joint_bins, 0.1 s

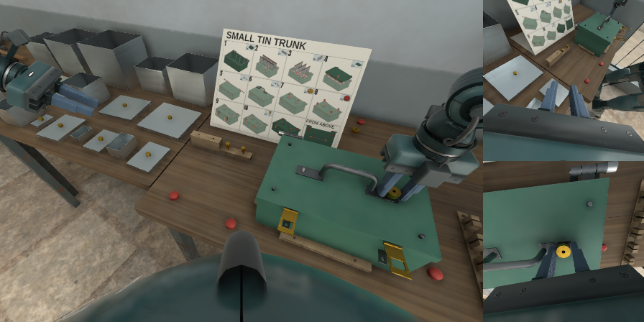R joints 85 75 -84 127 -90 91 66, 349 -300 929, 0 0 -100, -25 -97 0, 29. L joints 83 60 -81 57 141 -88 91, 538 351 998, 8 -82 -57, -100 -9 0, 24. Torso joints 361. Base. Head 0 48. Camera 108 0 1287, 67 0 -74, 0 -100 0

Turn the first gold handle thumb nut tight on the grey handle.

130 128 126 128 128 127 85 67 128 128 128 128 128 128 128 55 128 128 128 128 128 128
